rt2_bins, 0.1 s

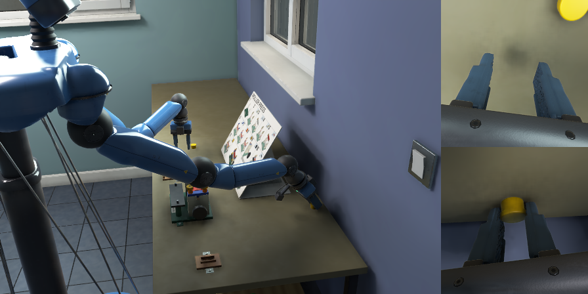R 819 -252 21, 57 -4 -82, 7 100 0, 27. L 577 426 42, 0 -1 -100, 88 -48 0, 48. Base. Camera -76 -1279 868, 41 81 -42, 89 -46 -3

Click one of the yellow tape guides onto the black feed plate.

0 128 128 133 128 128 128 203 128 128 128 128 128 128 125 128 128 128
